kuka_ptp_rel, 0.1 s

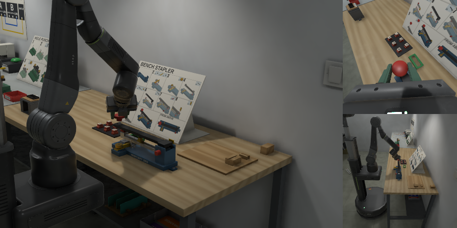R joints 0 19 115 66 42 70, 415 111 129, 35 61 -71, 87 -49 0, 41. Torso joints 413. Base. Camera -596 -1212 668, 67 68 -30, 72 -70 2

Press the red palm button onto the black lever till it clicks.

PTP_REL {A1 0.04, A2 0.27, A3 -0.01, A4 0.25, A5 -0.08, A6 -0.38}
GRIP(32.1)
